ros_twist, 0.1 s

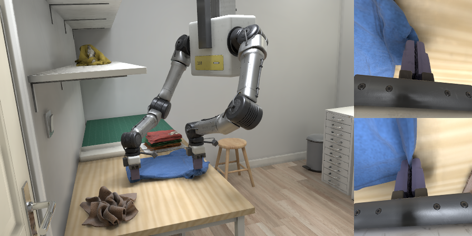R 509 -62 31, 3 9 -100, 36 93 9, 3. L 260 93 58, 2 6 -100, 35 93 7, 2. Base. Camera 1050 1096 576, -55 -80 -22, -81 58 -6

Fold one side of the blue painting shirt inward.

right_twist: {linear: {x: -0.013, y: -0.036, z: 0.042}, angular: {x: 0.24, y: -0.05, z: 0.00}}
right_gripper: {position: 0.000}
left_twist: {linear: {x: -0.031, y: -0.082, z: 0.085}, angular: {x: 0.14, y: -0.04, z: 0.00}}
left_gripper: {position: 0.001}
cmd_vel: {linear: {x: 0.000, y: 0.000}, angular: {z: 0.00}}
